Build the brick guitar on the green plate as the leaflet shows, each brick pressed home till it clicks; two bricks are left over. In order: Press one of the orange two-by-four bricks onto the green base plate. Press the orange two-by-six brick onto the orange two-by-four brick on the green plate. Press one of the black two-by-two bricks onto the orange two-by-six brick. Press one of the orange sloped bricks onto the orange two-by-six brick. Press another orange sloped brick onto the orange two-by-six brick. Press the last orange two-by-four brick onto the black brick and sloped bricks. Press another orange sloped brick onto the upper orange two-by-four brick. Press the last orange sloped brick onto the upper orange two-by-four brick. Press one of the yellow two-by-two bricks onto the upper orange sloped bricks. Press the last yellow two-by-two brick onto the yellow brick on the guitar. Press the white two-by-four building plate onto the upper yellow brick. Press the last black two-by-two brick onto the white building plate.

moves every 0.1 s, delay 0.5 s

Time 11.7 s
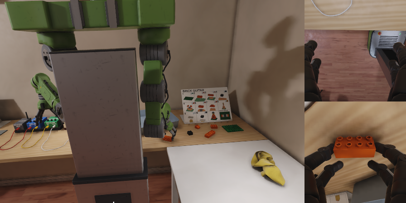C518 R525657524511597522410500543060t518461647i518537647m482532646r482468646e502589436 L343603490500600500600500506126t518574647i518426647m482426647r482574647e400568445

R502504505r500499500
R502505505m500501500
R502504503t500502500i500498500
R502501502500500500500t500501500i500499500m500501500
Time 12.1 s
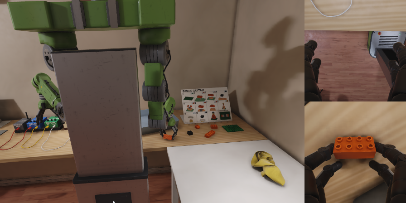C518 R526658528500600501410500543060t518461647i518538647m482534646r482467646e506589453 L344603490500600500600500506126t518574647i518426647m482426647r482574647e400568445

R501500500t500499500i500501500
Rt500498500i500502500m500501500r500498500
Rt500498500i500503500m500502500r500497500
Rt500497500i500504500m500503500r500496500
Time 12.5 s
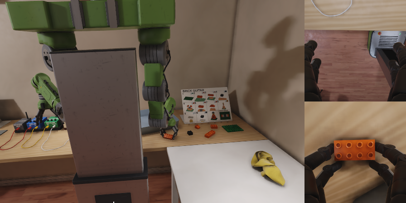C518 R527659530500600500410500543061t518461647i518538647m482534646r482466646e507589456 L344603490500600500600500506126t518574647i518426647m482426647r482574647e400568445

Rt500495500i500507500m500508500r500491500
Rt500493500i500512500m500512500r500488500
Rt500495500i500512500r500488500
Ri500510500r500490500
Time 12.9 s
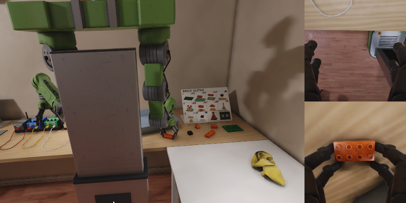C518 R527659531500600500410500543062t518460647i518538647m482535646r482466646e507589457 L344603490500600500600500506126t518574647i518426647m482426647r482574647e400568445

Ri500507499r500495500
Ri500504500
R501499499i500499500r500500501
Ri500495501
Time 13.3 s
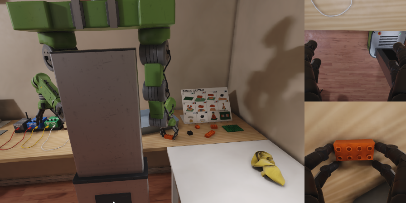C518 R527659531500600500410500543073t518455647i518543646m482541646r482459646e507589457 L344603490500600500600500506126t518574647i518426647m482426647r482574647e400568445

Ri500494500r500502500
hold
hold
R500485499500498500500i500499500
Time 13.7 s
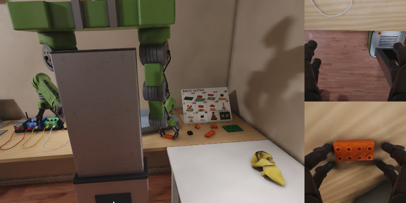C518 R527659531500600500410500543085t518452647i518554646m482547646r482450646e507589457 L344603490500600500600500506126t518574647i518426647m482426647r482574647e400568445

R500472499500494500500t500501499i500497500m500496500r500503500
R500473496500479500500t500507499i500491500m500491500r500508500
R501482493500463500500t500511500i500488500m500487500r500512500
R501489493500455500500t500511500i500488500m500488500r500512500
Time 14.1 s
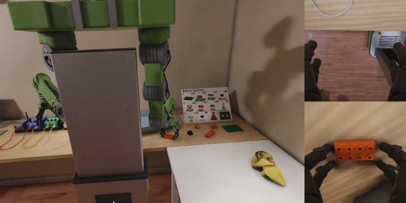C518 R527659531500600500410500543081t518452647i518549647m482548646r482451647e507589457 L344603490500600500600500506126t518574647i518426647m482426647r482574647e400568445

R501494493500453500500t500511500i500490500m500495500r500511500
R501498493499452500500t500504500i500495500m500495500r500505500
R501498493500452500500t500504500i500496500r500504500
R501497492500453500500t500507499i500489498m500487498r500511498
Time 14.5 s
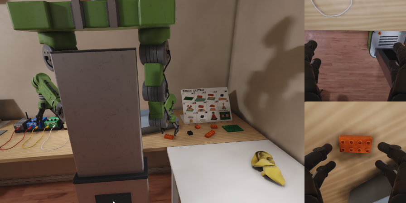C518 R527651530500600501405500530075t518454646i518545646m482544646r482455646e507588456 L344603490500600500600500506126t518574647i518426647m482426647r482574647e400568445

R501497493500456500500t500502500i500498500m500499500r500502500
R501498494500465500500t500506499i500491499m500492499r500509499
R501498495500475500500t500498501i500504501m500504501r500496501
R501499497500487500500
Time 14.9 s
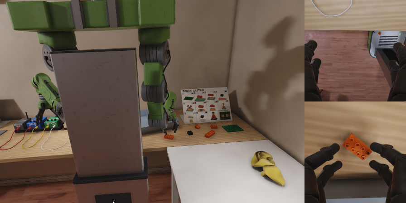C518 R527648528500600500407500463050t518467646i518533646m482534646r482467647e506588453 L344603490500600500600500506126t518574647i518426647m482426647r482574647e400568445

hold
R500500499500499500500
hold
Rr500499500
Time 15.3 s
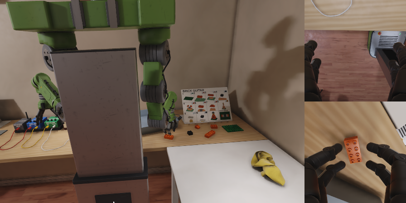C518 R528647525499600500446500416040t518471646i518527646m482528646r482473646e506587451 L344603490500600500600500506126t518574647i518426647m482426647r482574647e400568445

hold
hold
R500499499
hold
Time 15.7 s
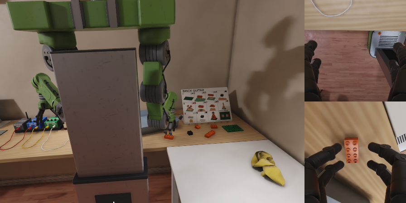C518 R528647525499600500457500410045t518469647i518530646m482530646r482470647e506587451 L344603490500600500600500506126t518574647i518426647m482426647r482574647e400568445

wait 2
R498506504500500499500
R495513509
R495517508
R497518504
R499516500
R500512499501499500500t500503500i500498500m500498500r500503500
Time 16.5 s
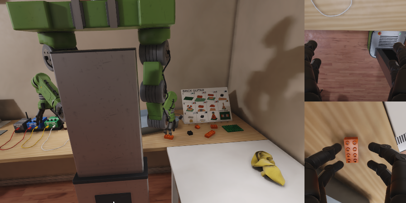C518 R528647525500600500457500410045t518469647i518531646m482531646r482469647e506587451 L344603490500600500600500506126t518574647i518426647m482426647r482574647e400568445

R500507499t500509500i500492500m500492500r500508500
R500504499t500513500i500488500m500489500r500512500
Rt500513500i500488500m500489500r500512500
Rt500506500i500490500m500490500r500510500
